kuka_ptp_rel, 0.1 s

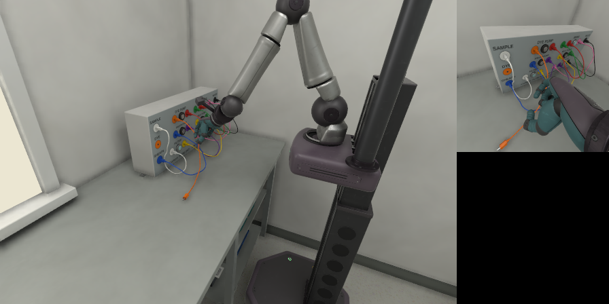R joints -10 29 15 122 73 -35 -2, 532 113 1060, 37 30 -88, 64 -77 1, 16, tips 17 25 106, 17 69 108, 6 43 74, -10 40 66, -21 39 59. Torso joints 818. Base. Camera 74 862 1455, 34 -82 -45, -92 -40 4

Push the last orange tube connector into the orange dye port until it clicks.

PTP_REL {A1 -0.34, A2 3.34, A3 1.11, A4 1.01, A5 -6.79, A6 -1.81, A7 3.29}
GRIP(16.3)
